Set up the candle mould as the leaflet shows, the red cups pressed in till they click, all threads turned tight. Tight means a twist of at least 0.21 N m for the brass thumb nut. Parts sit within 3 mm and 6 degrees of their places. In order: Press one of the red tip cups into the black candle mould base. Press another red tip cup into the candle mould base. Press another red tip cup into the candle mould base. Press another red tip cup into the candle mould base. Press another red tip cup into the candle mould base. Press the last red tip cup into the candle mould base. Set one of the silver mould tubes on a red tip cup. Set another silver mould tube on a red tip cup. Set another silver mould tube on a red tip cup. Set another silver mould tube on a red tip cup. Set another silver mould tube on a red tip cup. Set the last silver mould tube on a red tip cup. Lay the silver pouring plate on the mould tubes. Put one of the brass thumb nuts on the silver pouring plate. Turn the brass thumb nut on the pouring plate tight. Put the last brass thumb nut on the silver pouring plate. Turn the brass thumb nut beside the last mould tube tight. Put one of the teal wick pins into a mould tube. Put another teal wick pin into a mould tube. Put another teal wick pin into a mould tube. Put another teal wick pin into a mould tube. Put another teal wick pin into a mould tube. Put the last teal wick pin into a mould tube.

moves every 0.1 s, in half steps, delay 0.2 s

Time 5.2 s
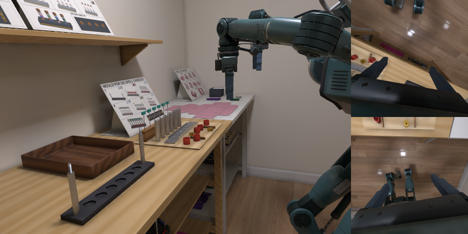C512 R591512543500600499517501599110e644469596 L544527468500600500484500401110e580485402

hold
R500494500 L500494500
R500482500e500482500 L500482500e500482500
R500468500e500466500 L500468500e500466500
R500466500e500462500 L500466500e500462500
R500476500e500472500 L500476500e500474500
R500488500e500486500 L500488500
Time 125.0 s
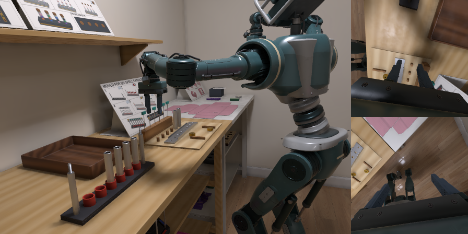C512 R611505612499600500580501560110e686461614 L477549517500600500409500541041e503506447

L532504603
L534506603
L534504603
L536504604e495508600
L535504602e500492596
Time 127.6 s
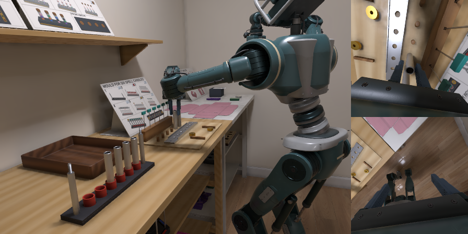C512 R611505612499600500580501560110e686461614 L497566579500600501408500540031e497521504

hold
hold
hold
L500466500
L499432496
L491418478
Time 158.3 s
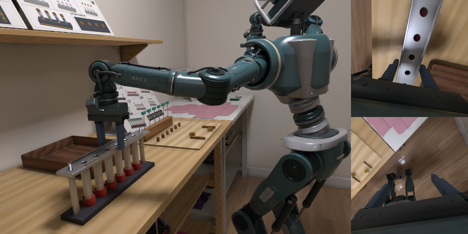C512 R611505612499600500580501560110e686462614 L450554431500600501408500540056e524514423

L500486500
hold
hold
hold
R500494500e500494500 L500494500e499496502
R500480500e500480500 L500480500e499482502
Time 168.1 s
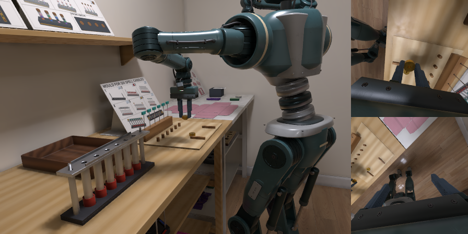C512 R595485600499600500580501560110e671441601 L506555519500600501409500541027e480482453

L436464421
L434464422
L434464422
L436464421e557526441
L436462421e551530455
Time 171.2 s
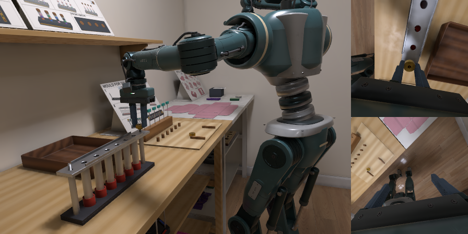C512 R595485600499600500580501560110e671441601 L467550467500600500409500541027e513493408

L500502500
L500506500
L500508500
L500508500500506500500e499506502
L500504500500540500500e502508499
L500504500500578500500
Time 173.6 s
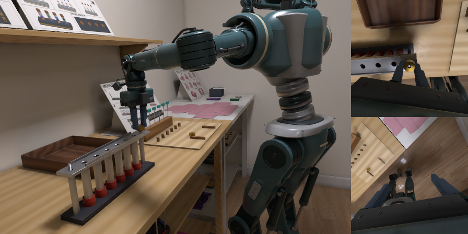C512 R595485600499600500580501560110e670441601 L466551468500600501566500575027e513490408

L501502496500394500500
L499500498500392500500e502510499
L500500500500392500500
L501500502501390502500
L500500500501392502500e502504499
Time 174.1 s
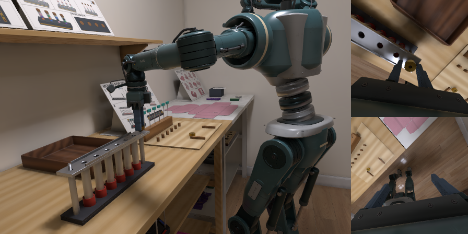C512 R595484600499600500580501560110e670441601 L467551467500600500498500600037e513491408

L500500500501392502500
L500500500500392500500e500504500
L500500500500392500500
L500500500500392500500e499508502
L500500500500394500500
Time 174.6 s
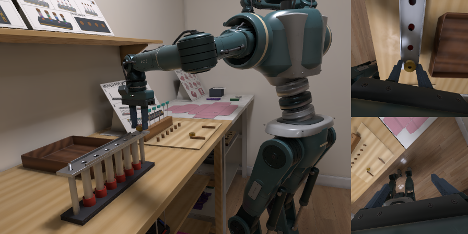C512 R595485600499600500580501560110e670441601 L467551467500600500412500548037e513492408

L500500500501392502500e502506499
L500500500501392502500
L500500500502392499500e501508502
L500500500502394499500
L500502500501392502500e502504499
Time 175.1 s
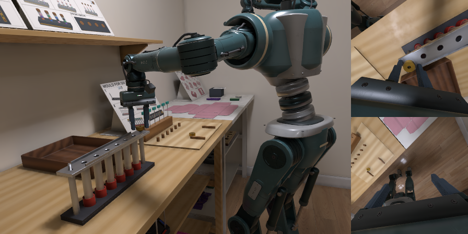C512 R595485600499600500580501560110e670442601 L467551467499600500414499450037e513493408

L500500500501390502500
L501500502500392500500e499510502
L500500500500394500500
L498500501500392500500
L500500500500390500500e502508499
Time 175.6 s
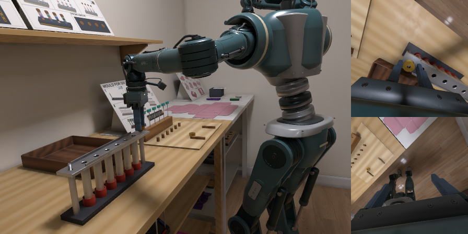C512 R595485600499600500580501560110e670441601 L467551467500600500499500400037e514495408

L500500500501392502500
L500500500501394502500e504508499
L500500500501392502500
L500500500502392499500e502506499
L500500500502392499500
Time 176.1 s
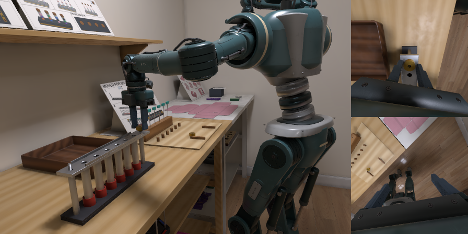C512 R595484600499600500580501560110e670441601 L467551467500600500585500447037e514496408

L500500500500406500490e501510502
L500500500500484500500
L500500500500566500500
L500500500498602501497e499494498
L500500500500608500500
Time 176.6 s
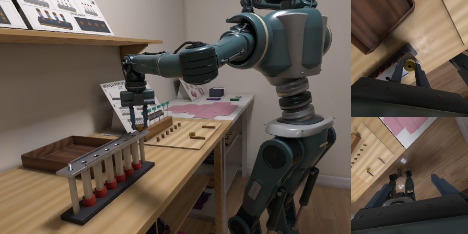C512 R595484600499600500580501560110e670441601 L467551467500600500598500518028e514498408

L500500500500608500500e500496500
L500500500500608500496
L500500500500608500509e498494501
L502500499498608499500
L501500498498610499500e498496501
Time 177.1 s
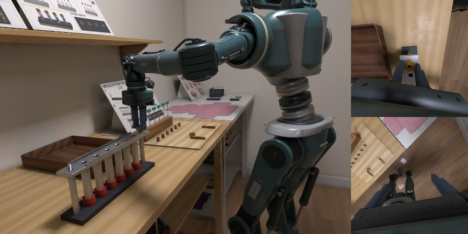C512 R595484600499600500580501560110e670441601 L467551467500600500568501427028e514496408

L501500498499610498500
L501500498499608498500e500498500
L501500498498608501500
L501500498498608501500
L501500498498608499500e498496501
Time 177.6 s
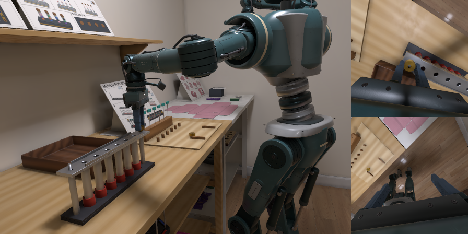C512 R595485600499600500580501560110e670441601 L466552467500600500472500404028e513494408

L501500496498608499500
L501500496498608499500e501498498
L501500496498608499500
L499500496498608499500e498498501
L499500496498608501500
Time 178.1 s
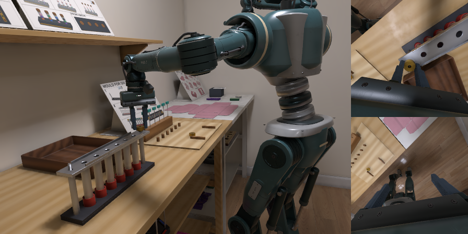C512 R595485600499600500580501560110e671441601 L467552468500600500403500475028e513493408

L499500496500608500500
L499500496500608500500e500494500
L499500496498610501500
L499500496498608501500e500498500
L499500496498608501500
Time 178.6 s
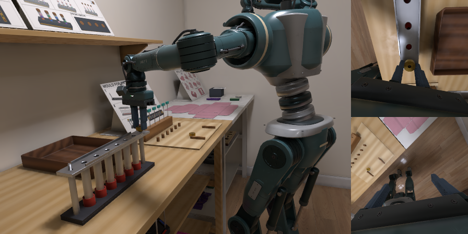C512 R595485600499600500580501560110e670441601 L467552468500600501429500570028e513491408

L499500496498608501500e500498500
L499500496498610501500
L499502496498608499500e500502500
L499502498498600499500
L499500498500560500500
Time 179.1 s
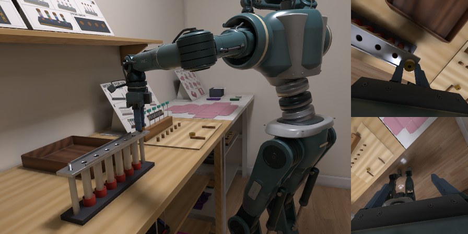C512 R595485600499600500580501560110e670442601 L467552467499600500525500597028e513490407

L499500498500520500500
hold
L499500498500500500500
hold
hold
L499500498500454500510
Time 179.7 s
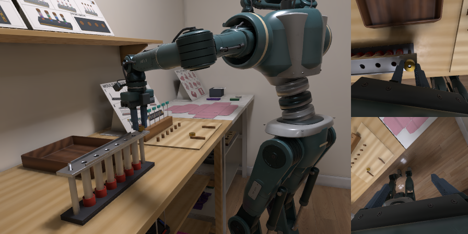C512 R595485600499600500580501560110e671441601 L467552467500600500567500574028e513490408

L499500498500408500500e500502500
L500500500500392500500
L500500500500390500500e499508502
L500500500501390502500
L500500500501392502500e502504499
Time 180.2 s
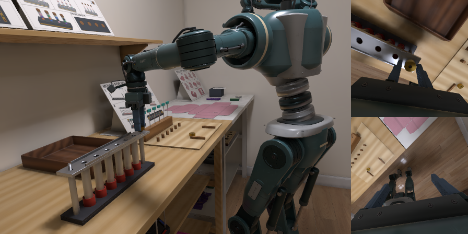C512 R595485600499600500580501560110e670441601 L467552467500600500508500600038e513490408

L500500500500392500500
L498500501500392500500e499510502
L498500501500392500500
L500500500500394500500
L502500499500392500500e503504497
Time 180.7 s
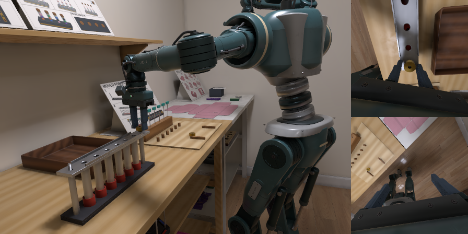C512 R595484600499600500580501560110e670441601 L467552467500600500418500558038e513492408

L501500502501390502500
L500500500501390502500e502506499
L500500500500392500500
L500500500500392500500e499508502
L500500500500392500500
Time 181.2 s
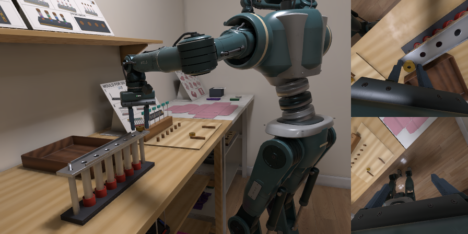C512 R595485600499600500580501560110e670441601 L467552467499600500409499460038e513493408

L500500500502392501500e504506499
L500500500501392502500
L500500500500392500500e499508502
L500500500500392500500
L500500500501392502500e501508502
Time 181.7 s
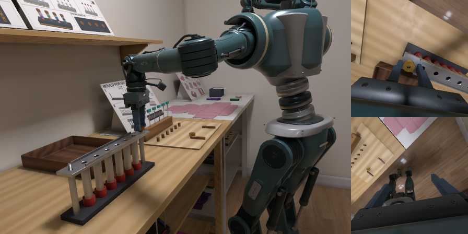C512 R595485600499600500580501560110e670441601 L467552467500600500488500401038e514494408

L500500500501392502500
L500500500502392501500e504506499
L500500500502392499500
L500500500500392500500e499508502
L500500500500392500500
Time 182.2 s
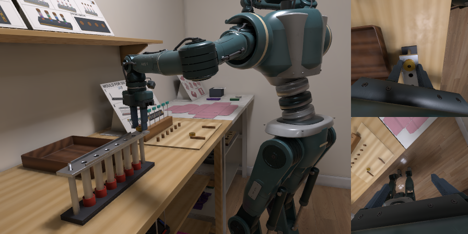C512 R595485600499600500580501560110e670441601 L467552467499600500579501439038e514496408

L501500502501392502500e501510502
L500502500500406500489
L500500500500484500500
L500500500500566500500e500498500
L500500500500602500500
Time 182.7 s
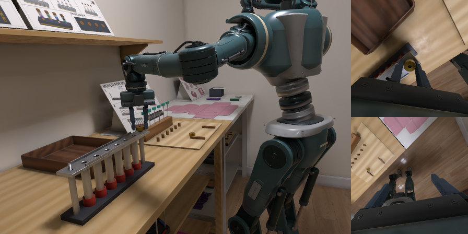C512 R595485600499600500580501560110e670441601 L467552467500600500597500524029e514498408

L500500500500608500500e500496500
L500500500500608500497
L500500500499608498500e499494498
L500500500499610498500
L502498499500608500500e500496500
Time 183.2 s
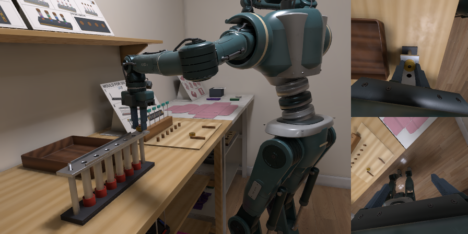C512 R595485600499600500580501560110e670441601 L467552467499600500575501434028e514496408

L502498499498608501500
L501498498498610499500e498496501
L501498498499608498500
L501498498499608498500e498494501
L501498498498608501500
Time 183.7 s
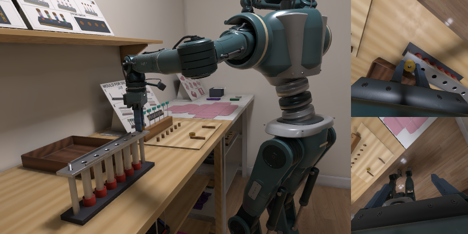C512 R595485600499600500580501560110e670441601 L466552467500600500482500402028e513495408

L501498498498608501500e500498500
L501498496498608499500
L501498496498610499500e498494501
L501498496498608501500
L501498496498608501500e500498500
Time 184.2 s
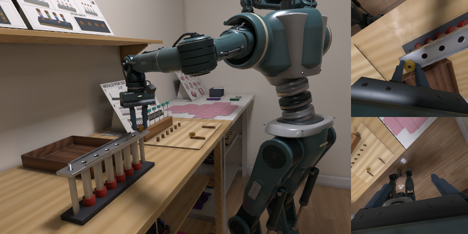C512 R595485600499600500580501560110e670441601 L467552468500600500406500465028e513493408

L499498496498608499500
L499498496498608499500e498496501
L499498496498608501500
L499498496498606501500e500498500
L499498496498608501500
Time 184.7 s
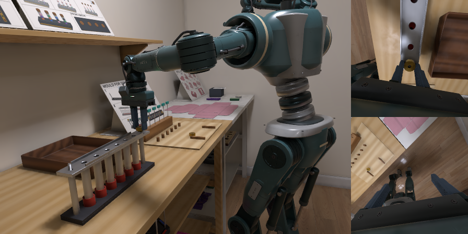C512 R595484600499600500580501560110e670441601 L467552468500600500422500563028e513492408

L499498496500610500500e503498497
L497498497498608501500
L497498497498608501500e500500500
L497498497500608500500
L498498499500600500500
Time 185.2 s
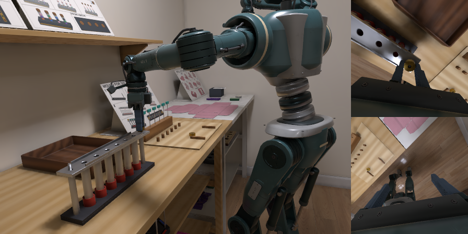C512 R595485600499600500580501560110e670441601 L467552467500600500514500599028e513490408

L498498499498562501500
L498498499498522501500
hold
hold
L498498499501454502509e502506499
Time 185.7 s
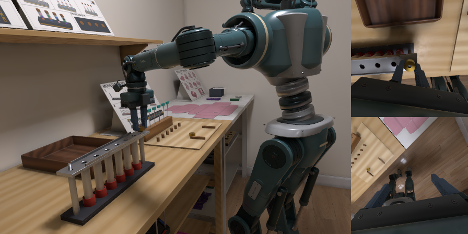C512 R595485600499600500580501560110e670441601 L467552467500600500567500574028e513489408

L498498499501408502500
L500500500500390500500e503508497
L500500500500390500500
L500500500500390500500e502508499
L500500500501392502500
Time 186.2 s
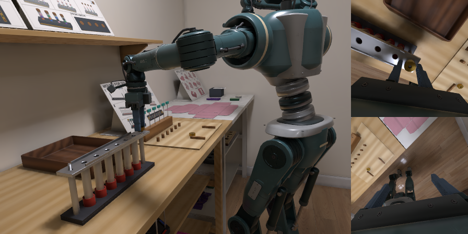C512 R595485600499600500580501560110e670441601 L467552467500600500508500600037e513490408

L500500500501394502500
L500500500500392500500e500504500
L500500500500392500500
L500500500500392500500e499508502
L500500500500392500500
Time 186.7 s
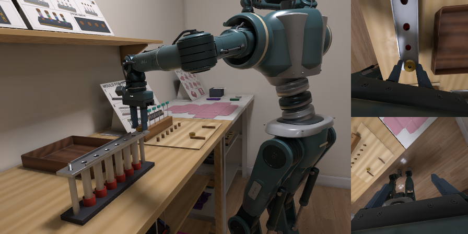C512 R595485600499600500580501560110e670441601 L467552467500600500418500558037e513491408

L500500500500390500500e502510499
L500500500501392502500
L500500500501392502500
L500500500500392500500e500504500
L500500500502392499500
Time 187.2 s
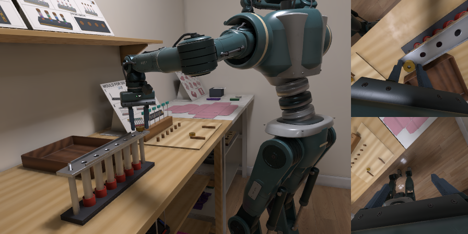C512 R595485600499600500580501560110e671441601 L467552467499600500409499459037e513493408

L500500500502392499500e502506499
L500500500500392500500
L500500500500392500500e502508499
L500500500501392502500
L500500500501392502500e504508499
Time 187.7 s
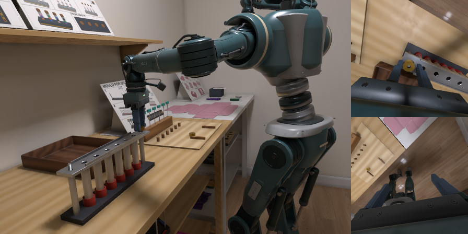C512 R595485600499600500580501560110e670441601 L467552467500600500488500401037e513494408

L500500500500392500500
L500500500500392500500e499508502
L500500500500392500500
L500500500501392502500e501508502
L500500500501392502500
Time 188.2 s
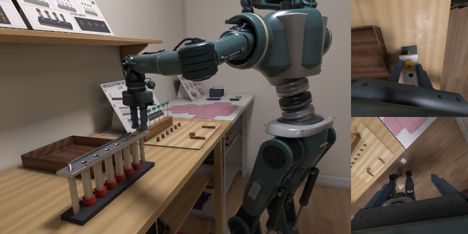C512 R595485600499600500580501560110e670441601 L467552467500600500579500439037e514496408

L501500502502392501500e502510501
L500500500500406500490
L500500500500484500500
L500500500500566500500e500498500
L500500500500602500500
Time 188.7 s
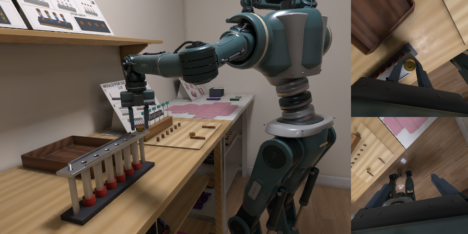C512 R595484600499600500580501560110e670441601 L467552467500600500597500524037e514498408

L500500500499608498500e499494498
L500500500499608498500
L500500500500608500500e500498500
L502500499500608500500
L502500499499610498500
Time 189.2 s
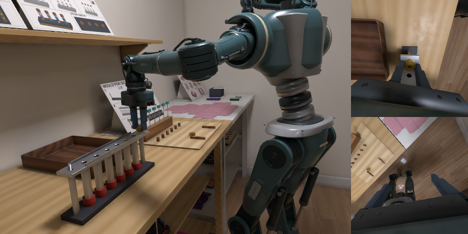C512 R595485600499600500580501560110e671441601 L466552467500600500575500434029e514496408

L502500499498608499496e496492501
L502498499498608501500
L501498498498608499500e501498498
L501498498498610499500
L503498497498608499500e501496498
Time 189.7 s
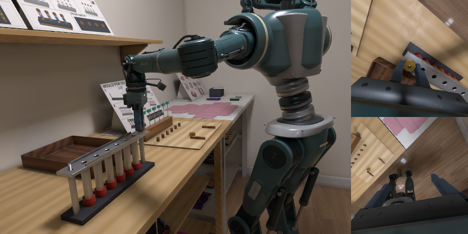C512 R595485600499600500580501560110e670441601 L466552467499600500482500402029e514494408

L501498498498608499500
L501498496498608499500e498494501
L501498496498608501500
L499498496498608501500e500498500
L499498498498608501500
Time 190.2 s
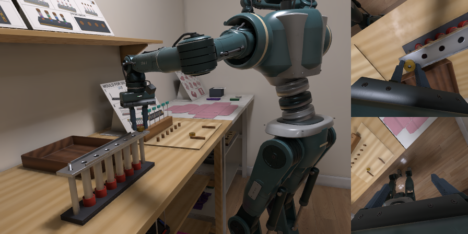C512 R595485600499600500580501560110e670441601 L467552467500600500406500465029e513493408

L500498500500608500496e500498500
L500498500500610500509
L500498500500608500500e497496503
L502498499498608499500
L502498499498610501500e497496503
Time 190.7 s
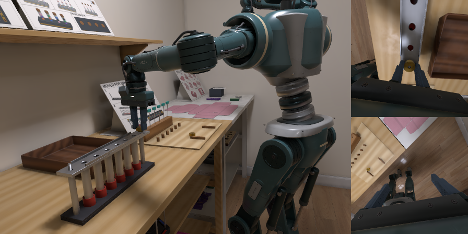C512 R595485600499600500580501560110e670441601 L466552467500600500422499563028e513492408

L502498499500608500500
L501498498499608498500e500498500
L501498498499608498500
L501498498498608499500e501498498
L501498498498602501500
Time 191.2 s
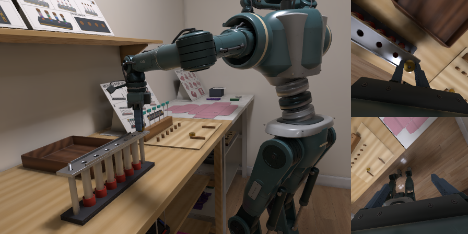C512 R595485600499600500580501560110e670441601 L466552467500600500514500599028e513490408

L501498498500562500500
L501498496499522498500
hold
hold
L500500500500500500500
